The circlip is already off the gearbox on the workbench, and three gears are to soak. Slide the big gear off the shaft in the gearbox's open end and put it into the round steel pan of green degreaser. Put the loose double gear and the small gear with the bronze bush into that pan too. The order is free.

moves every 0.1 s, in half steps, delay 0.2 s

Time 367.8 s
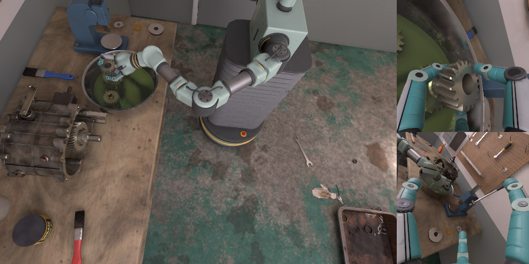C567 R505626497434507425425479563142t500418647i571541647m429541647e548682575 L419691402409542506458409502041t500529642i522482646m478482646e525667350

Lt500523503i532488498m468488498
L504502499t500512502i521492499m481492499
Li505498500m496498500
Li496501501m504501501
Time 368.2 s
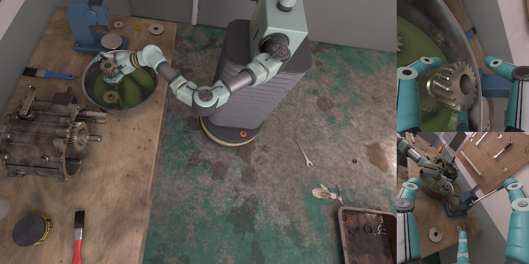C567 R506626497434507425425479563142t500418647i571541647m429541647e548682575 L419690402409542506458409502090t500552646i545473646m454473646e525667350

Li495502501m505502501
hold
Li498501500
hold
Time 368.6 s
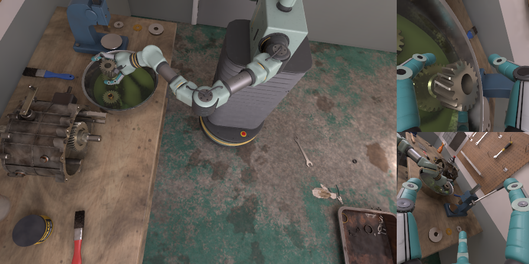C567 R506626497434507425425479563142t500418647i571541647m429541647e548683575 L419691402410542506458409502098t500556647i550471646m450471646e525667350

hold
hold
hold
hold
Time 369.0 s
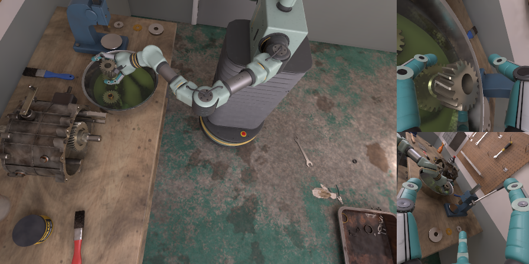C567 R506626497434507425425479563142t500418647i571541647m429541647e548683575 L419691402410542506458409502096t500556647i549472646m451472647e525667350

L502498501
L500498500
hold
hold
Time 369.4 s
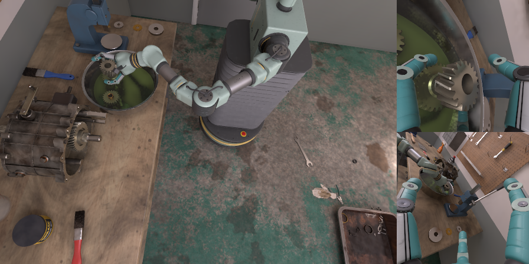C567 R506626497434507425425479563142t500418647i571541647m429541647e548683575 L419691402410542506458409502096t500556647i549472646m451472647e525667350

hold
L513476498t500505499i504498500m496498500e501482496
L528454497t500510499i509495500m491495500
L551428485501500503500
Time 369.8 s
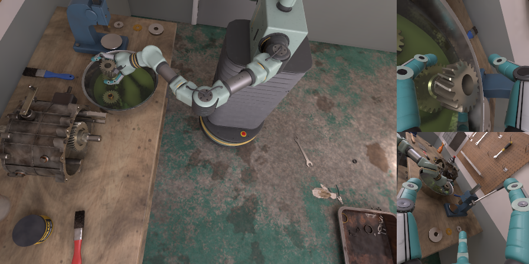C567 R506626497434507425425479563142t500418647i571541647m429541647e548683575 L419691402410542506458409502096t500556647i549472646m451472647e525667351

L573418471503500503500
L588420451509498505500t500502500
L593430434512498508500
L588446411516498509500
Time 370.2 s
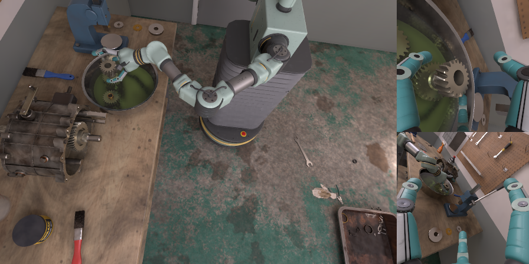C567 R506626497435507425425479563142t500418647i571541647m429541647e547682575 L426682400409541506459409502115t500566646i557467646m443467647e529662345

L577460395519498513500e602506414
L563474380523496514500
L553482372526496517500
L542490366526496517500
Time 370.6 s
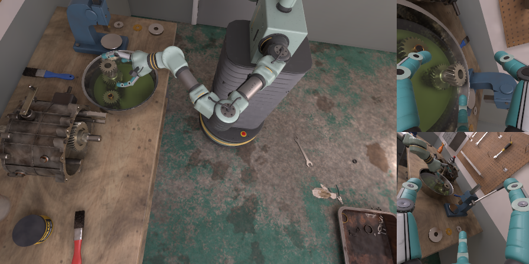C567 R506626497435507425425479563142t500418647i571541647m429541647e547683575 L440672387407536508464407494116t500566646i557467646m443467647e543660331

L536496365527496520500
L531500363527496520500
L528504364527496520500
L520510363527496520500
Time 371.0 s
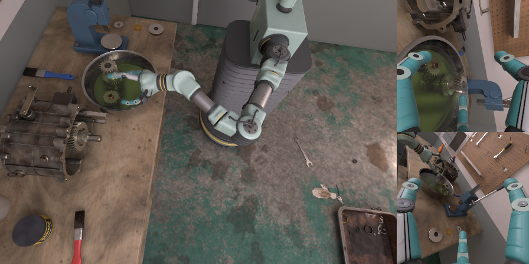C567 R506626496435507425425479563142t500418647i571541647m429541647e547683575 L447670365404525510473406478116t500566646i557467646m443467647e562664319

L513516372525496519500
L503520400521496513500
L499520432514498509500
L495518458508500507500
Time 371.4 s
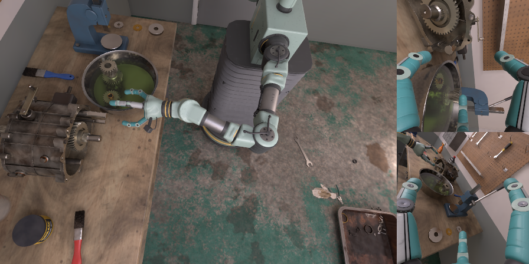C567 R506626496435507425425479563142t500418647i571541647m429541647e547683575 L450672342401513511484409463116t500566646i557467646m443467647e576666314

L492518466506498506500
L492518468506498506500
L492520468507498504500
L487526462509498505500
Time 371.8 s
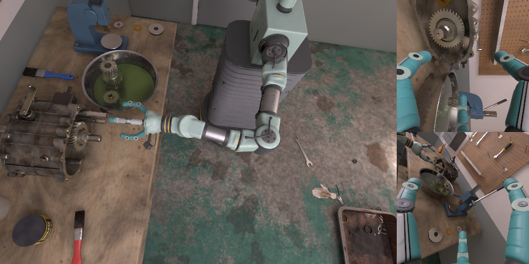C567 R506626496435507425425479563142t500418647i571541647m429541647e547683575 L449675332401508511488411456116t500566646i557467646m443467647e577669314

L473546453510498508500
L464562448512498508500
L466562451510498508500
L474544464508498507500e464538520
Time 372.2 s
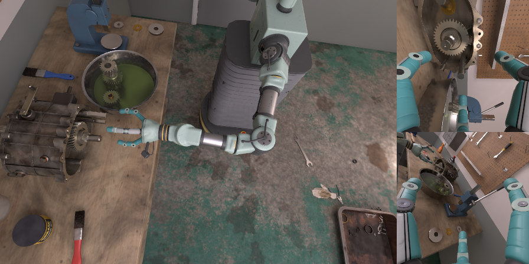C567 R506626496435507425425479563142t500418647i571541647m429541647e547683575 L446680325401504511491413452116t500566646i557467646m443467647e575675315

L487522481e477518511
L496504494
L502498501500498500500
hold
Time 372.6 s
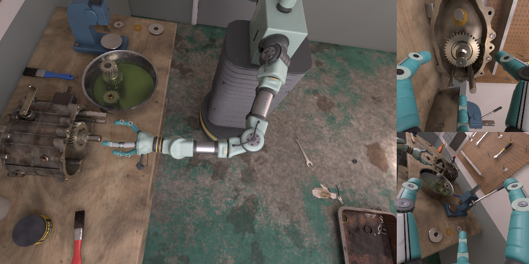C567 R505626496434507425425479563142t500418647i571541647m429541647e547683575 L441689318401500510495415447116t500566646i557467646m443467647e570683318

hold
L484498503
L465498505
L436500510
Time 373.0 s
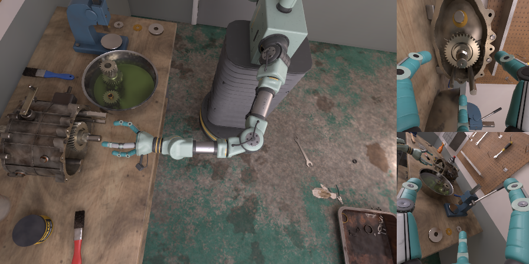C567 R506626496434507425425479563142t500418647i571541647m429541647e547683575 L441689318400500509495415447116t500566646i557467646m443467647e570683318

L414500512
L401498512e386470557
L401494512e381466568
L417488508e395470569
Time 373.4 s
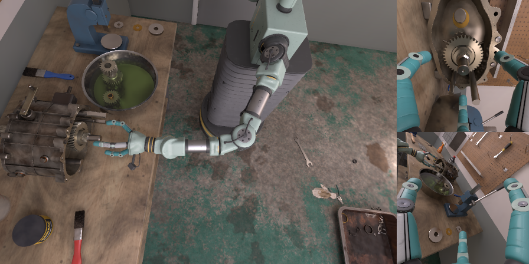C567 R506626496434507425425479563142t500418647i571541647m429541647e547683575 L431690319400500510495415447116t500566646i557467646m443467647e560682322

L432490507e407478571
L449494506500498500500
L460492506
L477492505
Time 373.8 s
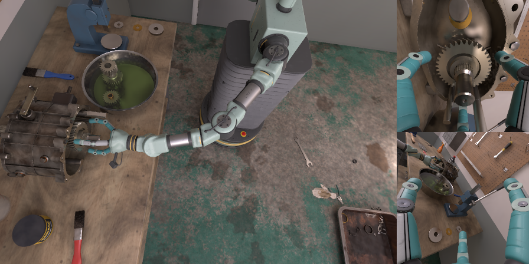C567 R505626496434507425425479563142t500418647i571541647m429541647e547683575 L416690320400500510495415447116t500566646i557467646m443467647e542677333

hold
hold
hold
hold
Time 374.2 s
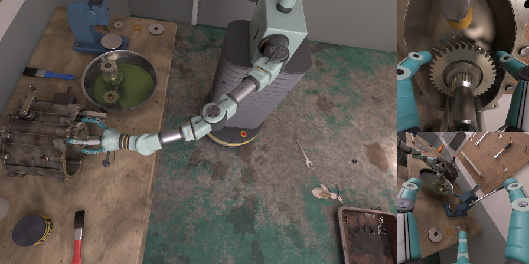C567 R505626496434507425425479563142t500418647i571541647m429541647e547683575 L410690321400500509495415447116t500566646i557467646m443467647e535676340

hold
hold
hold
L504496506
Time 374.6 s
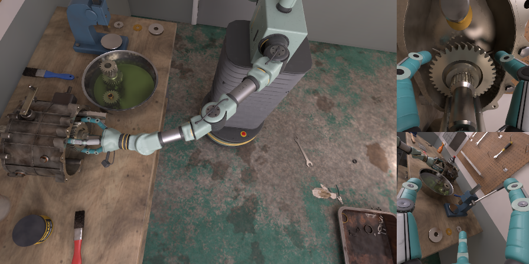C567 R506626496434507425425479563142t500418647i571541647m429541647e547683575 L410689321400500509495415447116t500566646i557467646m443467647e535676340

L506496506
hold
hold
hold
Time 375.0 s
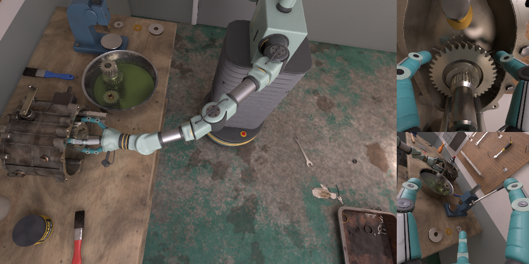C567 R506626496434507425425479563142t500418647i571541647m429541647e547683575 L410690321400500509495415447116t500566646i557467646m443467647e535676339

Lt500494500i496502500m503502500
Lt500493500i495503500m504502500
Li495503500m504502500
Lt500502500i499501500m504502500
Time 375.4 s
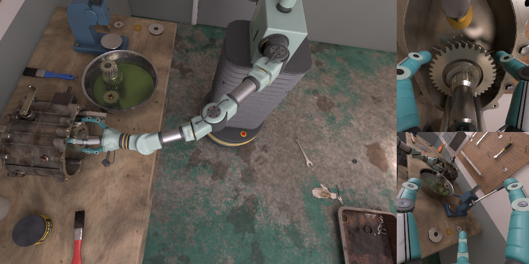C567 R506626496434507425425479563142t500418647i571541647m429541647e547683575 L411690321400500509495415447115t500565646i557467646m443467647e535676339

Lm504503500
Lt500501500i498501500m501501500
Lt500487501i481511500m517510500
Lt500473499i465520495m533519495
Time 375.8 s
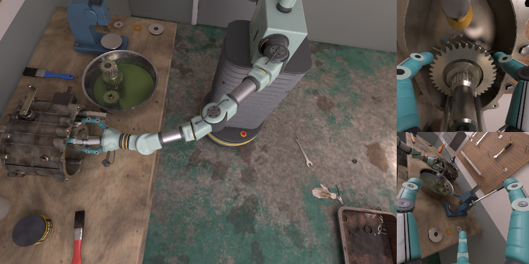C567 R506626496435507425425479563142t500418647i571541647m429541647e547683575 L411690321400500509495415447109t500564646i554469646m447469646e535676339

Lt500464496i454526489m544525489
hold
hold
Lm544524489
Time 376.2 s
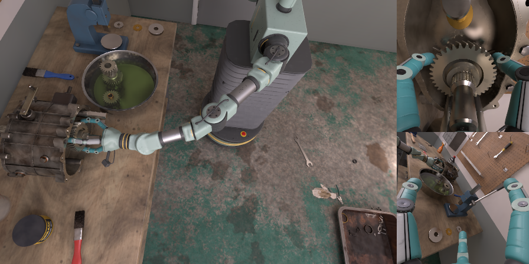C567 R506626496435507425425479563142t500418647i571541647m429541647e547683575 L411690321400500509495415447104t500561647i552470646m448471647e535676339

hold
hold
L520494502
L538492500
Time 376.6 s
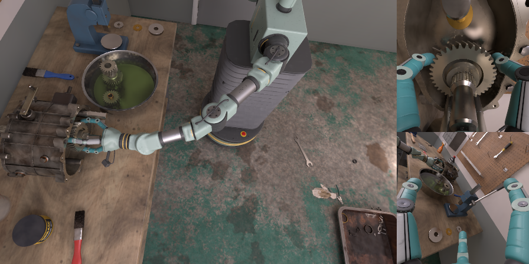C567 R506626496434507425425479563142t500418647i571541647m429541647e547683575 L411690321400500509495415447103t500560647i552470646m449471647e535676339

L556492497
L568490497
L583490496
L594490495
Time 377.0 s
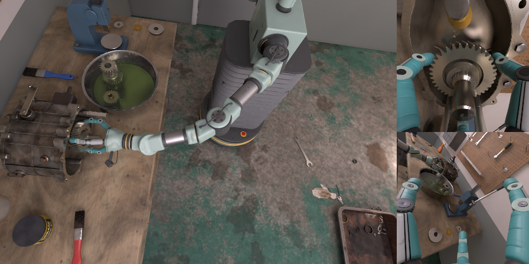C567 R505626496435507425425479563142t500418647i571541647m429541647e547683575 L414690321400500509495416447103t500560647i552470646m449471647e541676334

L605490495
L608484498498502499500
L597464519497502491500t500468495m542528488
L583448542492504479500
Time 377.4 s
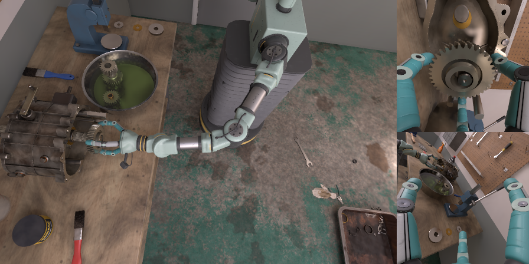C567 R505626496435507425425479563142t500418647i571541647m429541647e547683575 L428690319400501508495416447103t500559647i553469646m450469647e557679323

L557434565490506472500
L537430573490506467500
L522432579492506461500
L517432583491506457500
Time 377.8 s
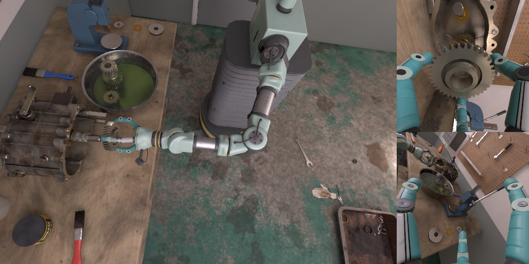C567 R506626496435507425425479563142t500418647i571541647m429541647e548683575 L442685323401511509486415449103t500558647i553469647m450468646e571674316

L515430587490508454500
L514430591488508454500
L514434591488508454500
L514444591488506454500
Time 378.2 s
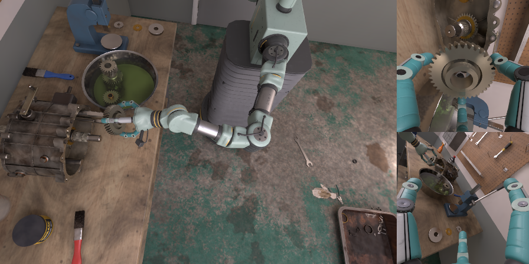C567 R505626496434507425425479563142t500418647i571541647m429541647e547683575 L444678334406532510467418454103t500558647i553469647m450468646e568667317

L513456589488506454500i454526488
L513468589488506454500
L513478588488506452500
L513490588488506452500
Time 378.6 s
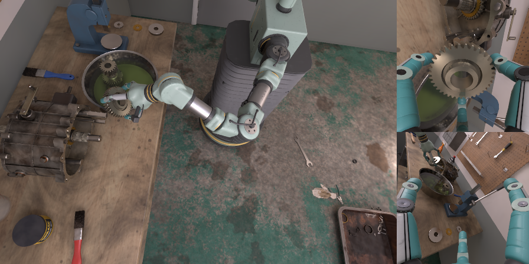C567 R505626496434507425425479563142t500418647i571541647m429541647e547683575 L447670350421560511441429462103t500559647i553469647m450469647e556661323

L513500588488504452500
L511512588488504454500
L511520588488504454500
L511526588488506454500
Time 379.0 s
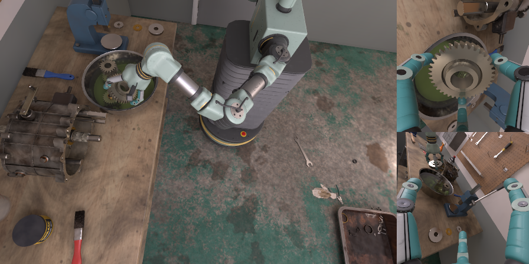C567 R505626496434507425425479563142t500418647i571541647m429541647e547683575 L448670364441580508422446468103t500559647i553469647m449469647e542652333

L511528588488506454500i453526488m543527489
L512530586490506454500
L511524575490504459500
L510518560492504468500
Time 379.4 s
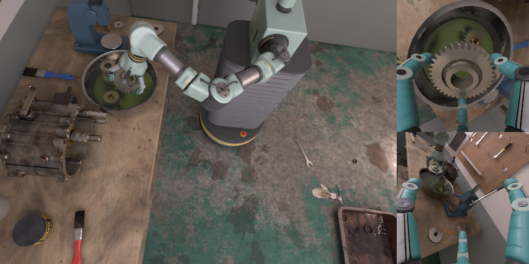C567 R505626496434507425425479563142t500418647i571541647m429541647e547682575 L450675378465593504409467474103t500559647i552469647m449469647e531645346

L508510540494502479500
hold
L506494508
hold
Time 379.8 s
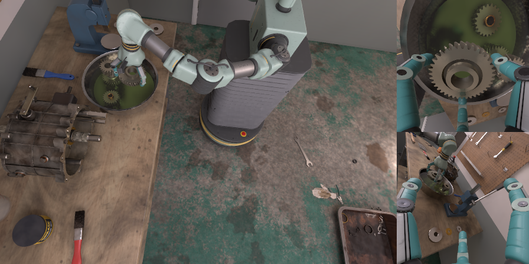C567 R505627497434507425425479563142t500418647i571541647m429541647e547682575 L452681389484599499404485478103t500559647i552468647m448470647e523641359

hold
hold
hold
Lm545526488
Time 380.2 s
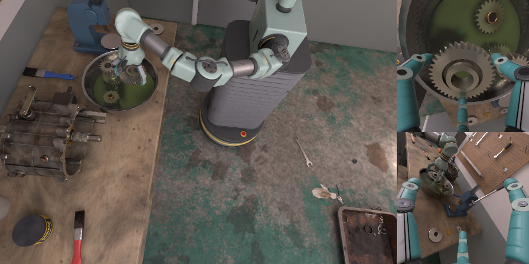C567 R506626496434507425425479563142t500418647i571541647m429541647e547682575 L452681390486599499404486478103t500559647i552468647m448470647e522641361

L504492499
hold
hold
L503512499500500494500
